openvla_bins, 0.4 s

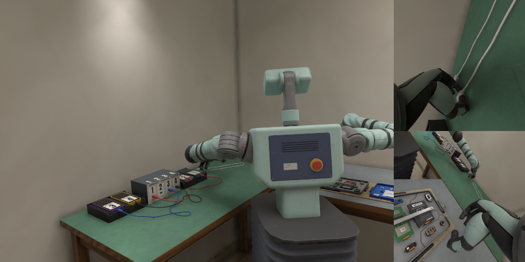R 708 127 1609, 3 99 12, -92 -1 39, 18, tips 14 18 90, 14 60 92, 6 37 62. L 30 255 1860, -30 95 13, 38 24 -89, 4, tips 14 -26 90, 15 -49 92, 5 -37 63. Base. Camera 566, -5 -98 -17

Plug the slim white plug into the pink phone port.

128 128 128 128 128 128 58 128 128 128 128 128 128 128 128 128 128 128 128 128 128 128 0 130 122 125 130 133 124 128 128 126 128 128 128
